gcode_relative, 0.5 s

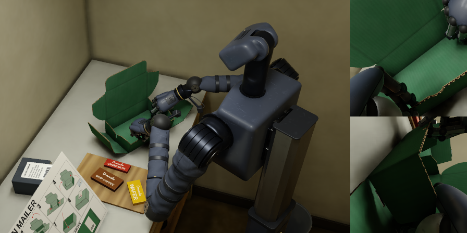R 553 -129 25, 61 5 -79, 6 99 12, 0, tips 13 41 123, 25 53 126, 6 52 124, -10 43 56, -22 42 51. L 465 49 61, 11 -2 -99, -98 15 -11, 0, tips 15 -39 124, 24 -51 125, 5 -51 124, -10 -41 58, -21 -40 53. Base. Camera -499 1075 1486, 45 -58 -68, -76 -64 4

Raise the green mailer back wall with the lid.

T1 G91 G1 X-0.2 Y0.4 Z-1.4 A-1.3 B-3.6 C-0.8 S0.0
T2 G91 G1 X18.1 Y-2.5 Z1.0 A1.0 B6.6 C0.2 S0.0
T2 M100 (ring) 0.1 -0.9 -1.1
T2 M100 (little) -0.5 -1.0 -1.4
